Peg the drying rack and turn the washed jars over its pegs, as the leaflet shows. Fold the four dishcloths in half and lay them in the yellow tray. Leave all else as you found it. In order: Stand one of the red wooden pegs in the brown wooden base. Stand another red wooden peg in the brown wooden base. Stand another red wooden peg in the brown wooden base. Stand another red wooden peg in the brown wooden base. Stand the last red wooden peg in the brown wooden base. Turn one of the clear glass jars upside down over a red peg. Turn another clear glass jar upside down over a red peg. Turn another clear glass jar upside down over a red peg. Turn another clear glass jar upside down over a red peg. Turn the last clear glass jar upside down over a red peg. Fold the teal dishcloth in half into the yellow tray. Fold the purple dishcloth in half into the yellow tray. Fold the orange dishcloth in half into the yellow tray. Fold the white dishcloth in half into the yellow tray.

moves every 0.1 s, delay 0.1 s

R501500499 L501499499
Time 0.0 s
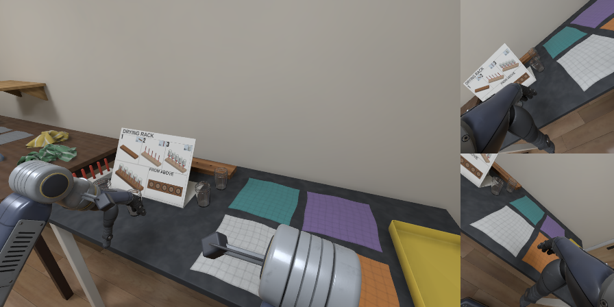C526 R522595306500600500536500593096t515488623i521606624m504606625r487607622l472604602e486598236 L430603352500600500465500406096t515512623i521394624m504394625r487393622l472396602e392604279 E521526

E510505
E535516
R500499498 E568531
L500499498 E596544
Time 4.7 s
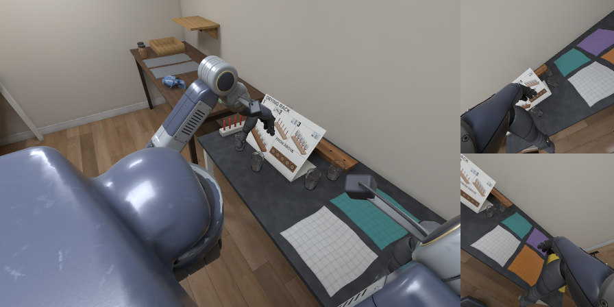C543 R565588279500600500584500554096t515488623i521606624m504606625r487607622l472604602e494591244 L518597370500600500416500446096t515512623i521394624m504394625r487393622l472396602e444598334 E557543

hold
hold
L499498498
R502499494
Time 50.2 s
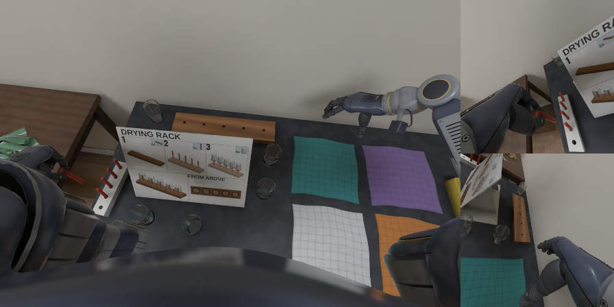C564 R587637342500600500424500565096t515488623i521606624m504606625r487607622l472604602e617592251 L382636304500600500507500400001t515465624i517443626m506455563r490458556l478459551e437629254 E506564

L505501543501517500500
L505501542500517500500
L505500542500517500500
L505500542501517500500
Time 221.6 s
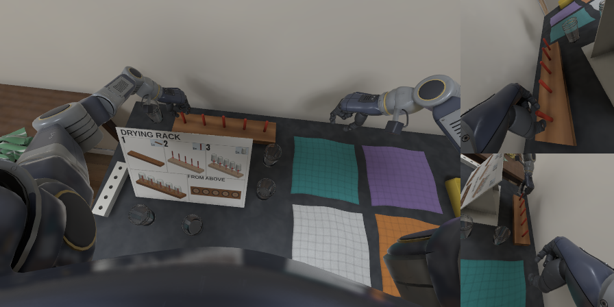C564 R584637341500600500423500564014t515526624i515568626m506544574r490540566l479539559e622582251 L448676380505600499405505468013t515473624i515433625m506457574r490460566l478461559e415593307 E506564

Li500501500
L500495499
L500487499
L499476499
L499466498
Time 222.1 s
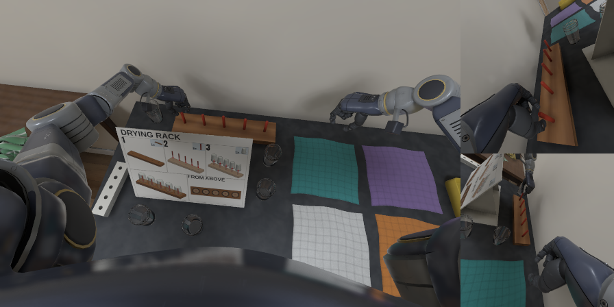C564 R584637341500600500423500564014t515526624i515568626m506544574r490540566l479539559e622582251 L448672380505600500405505468013t515473624i515434625m506457574r490460566l478461560e413592306 E506564

L500466498
L500473498e488486500
L500483498
L500492499
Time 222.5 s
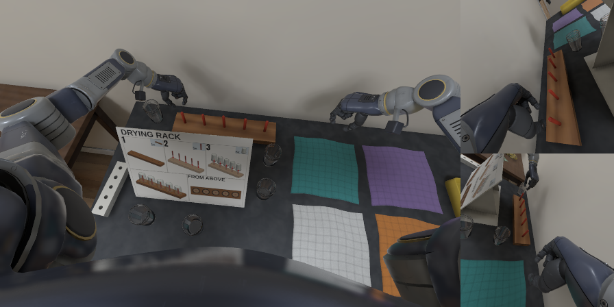C564 R584637341500600500423500564014t515526624i515568626m506544574r490540566l479539559e622582251 L448659380505600500405505468013t515473624i515434625m506457574r490460566l478461560e405586304 E506564

hold
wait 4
L500500498
hold
hold
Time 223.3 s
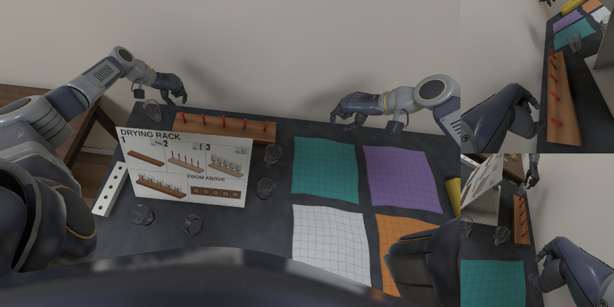C564 R584637341500600500423500564014t515526624i515568626m506544574r490540566l479539559e622582251 L448658380505600499405505468013t515473624i515434625m506457574r490460566l478461560e404585304 E506564

hold
Lt500501500i500498501m500500501
Lt500509502i500488503m499499512r500501505l501500501
Lt500523502i500479502m498490532r500498527l501502514
Lt500532499i503469498m498462546r497471551l499490538
Lt501529496i502474496m498441536r497443548l494458546
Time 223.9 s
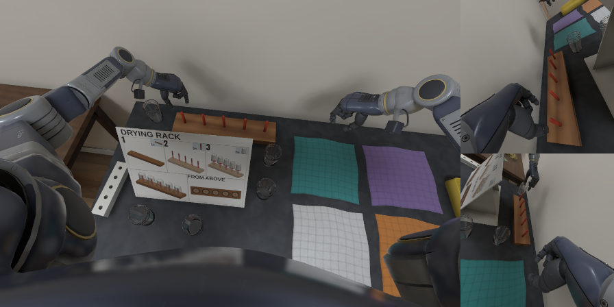C564 R584637341500600500423500564014t515526624i515568626m506544574r490540566l479539559e622582251 L448658380505600499405505468040t515489627i515416628m505452599r490461585l480464569e404585304 E506564

Li505483496m500449516r497444526l492436526
Lt500508498i504494498m501476501r501463504l492448503
Li503498500m500491500r501482498l499474492
Lm500497500l501492496
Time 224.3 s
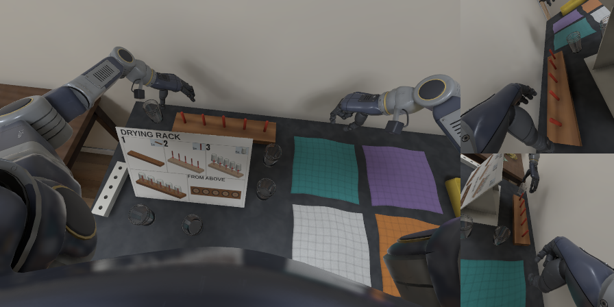C564 R584637341500600500423500564014t515526624i515568626m506544574r490540566l479539559e622582251 L448658380505600499405505468096t515512623i521395624m504397625r487399623l470400605e404585304 E506564

hold
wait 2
Rt500499500i500502500m500500501
Rt500491502i500511502m499499511r500499505l500499501
Rt500477502i503524501m498514534r499502527l501497514
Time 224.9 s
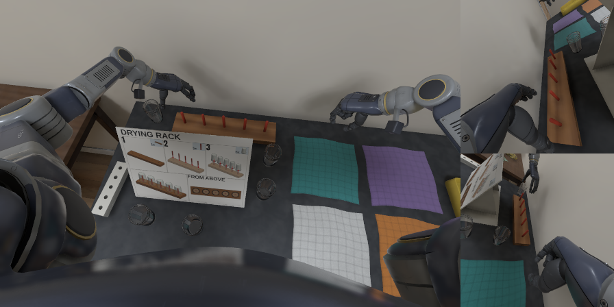C564 R584637341500600500423500564015t515526624i515568626m506544574r490540566l479539559e622582251 L448658380505600500405505468096t515512623i521394624m504394625r488393622l472396602e404585304 E506564

Rt500468499i502527499m497544546r496528550l499509538
Rt501472497i505525497m498558536r496561547l493542546
Rt501483497i504515497m500541515r498559525l491562527
Rm501521501r501533505l495550504
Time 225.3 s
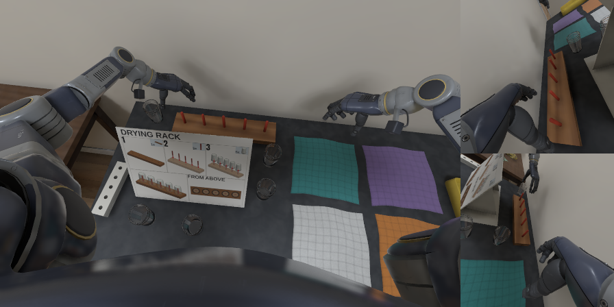C564 R584637341500600500423500564081t515495625i518599626m503583624r487567618l477550600e622582251 L448658380505600500405505468096t515512623i521394624m504394625r488393622l472396602e404585304 E506564

Rm500510499r501514498l499527493
Rr500507499
Rm500503500r500505499l500504498
Rl500501499
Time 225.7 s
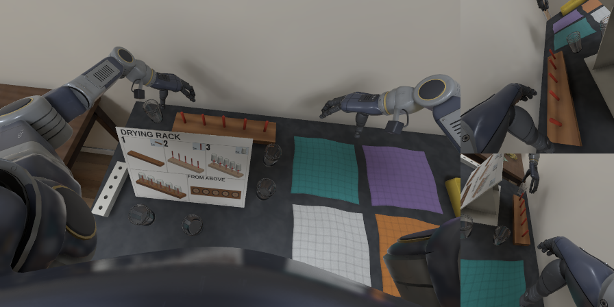C564 R584637341500600500423500564096t516488623i521605624m504605625r487603622l472602604e622582251 L448658380505600499405505468096t515512623i521394624m504394625r488393622l472396602e404585304 E506564

hold
B500501500
B500510500
L499500499 B500525500
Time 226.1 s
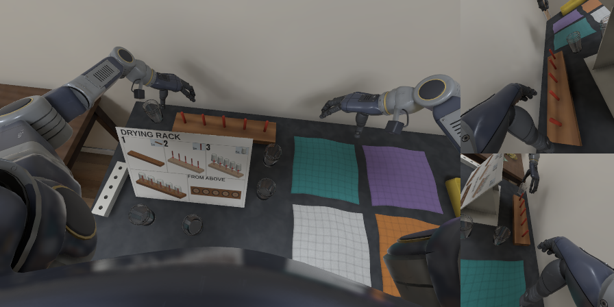C564 R584637341500600500423500564096t516488623i521606624m504606625r487606622l473601604e622582251 L448658380505600500405505468096t515512623i521394624m504394625r488393622l472396602e404585304 E506564

B500539500
B500546500
B500546500
B500538500
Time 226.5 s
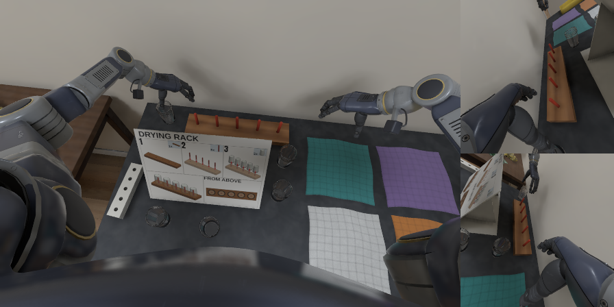C564 R583637341500600500423500564096t516488623i521606624m504606625r487606622l473601604e624582251 L447659380505600500405505468096t515512623i521394624m504394625r488393622l472396602e406585304 E506564

B500524500
hold
hold
hold
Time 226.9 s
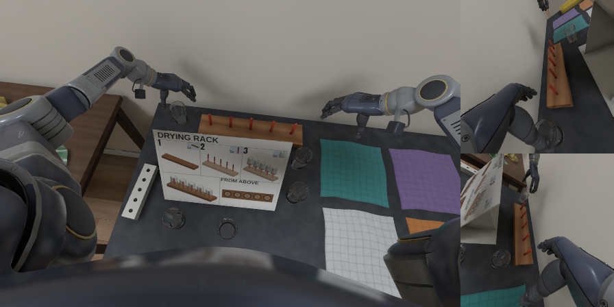C564 R586637341501600500423500564096t516488623i521606624m504606625r487607622l473601604e624582251 L450659380506600499405505468096t515512623i521394624m504394625r488393622l472396602e406585304 E506564

hold
hold
hold
hold
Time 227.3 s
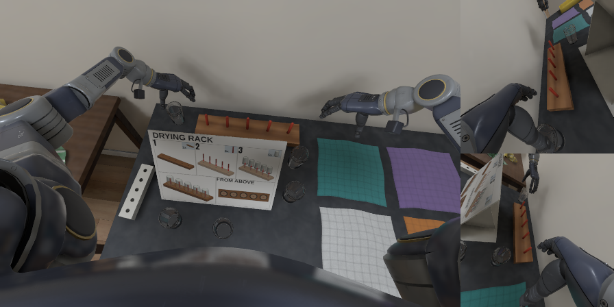C564 R584637341500600500423500564096t516488623i521606624m504606625r487607622l473601604e620582251 L447658380505600500405504468096t515512623i521394624m504394625r488393622l472396602e403585304 E506564

hold
hold
hold
hold
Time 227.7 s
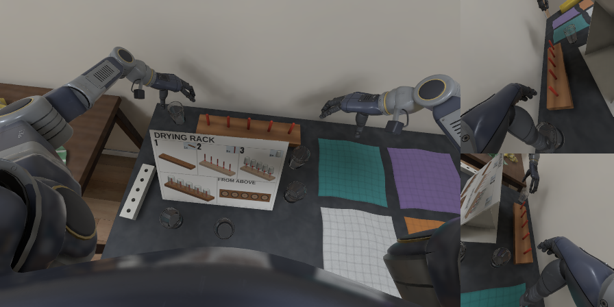C564 R584637341500600500423500564096t516488623i521606624m504606625r487607622l473601604e621582251 L448659380505600499405505468096t515512623i521394624m504394625r488393622l472396602e404585304 E506564

hold
hold
hold
hold
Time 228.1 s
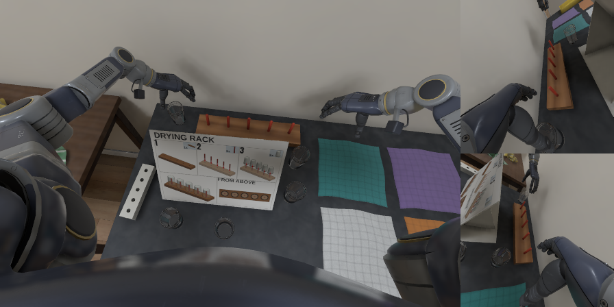C564 R584637341500600500423500564096t516488623i521606624m504606625r487607622l473601604e622582251 L448659380505600499405505468096t515512623i521394624m504394625r488393622l472396602e404585304 E506564

hold
hold
hold
hold
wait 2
